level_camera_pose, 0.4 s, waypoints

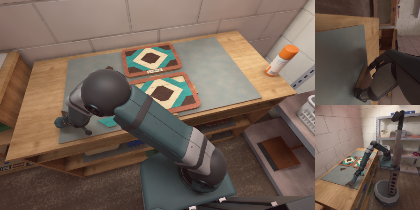R -461 686 354, -22 74 64, -94 1 -34, 36, tips 15 13 124, 14 83 125, 6 44 74. Base. Head -13 57. Camera 712, 0 84 54, 100 0 0
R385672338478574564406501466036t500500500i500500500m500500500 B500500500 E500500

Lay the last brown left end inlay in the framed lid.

R385672339483579559404501471019t501510499i502486499m500500495
